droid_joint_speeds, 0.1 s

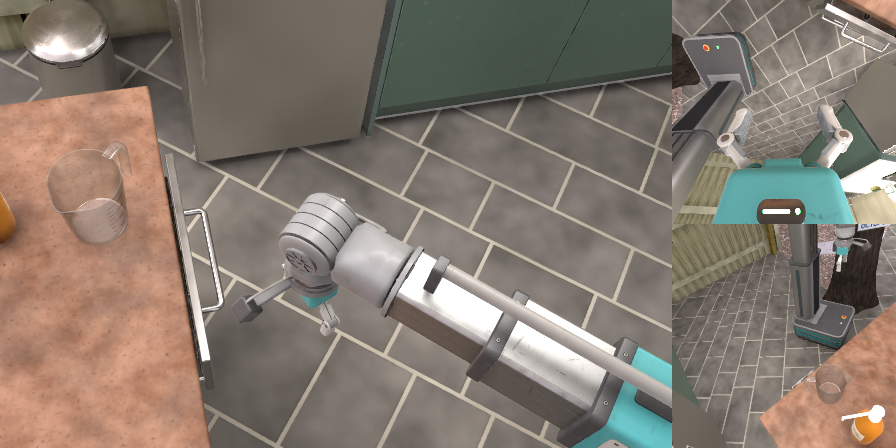R joints 67 90 83 0 -90 -67, 308 -601 591, 0 0 -100, 0 -100 0, 70. Torso joints 922. Camera 573 -318 1504, -35 -34 -87, -81 58 9

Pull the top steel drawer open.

[0.00, 0.000, 0.000, 0.00, 0.00, 0.00, 0.05, 0.000]
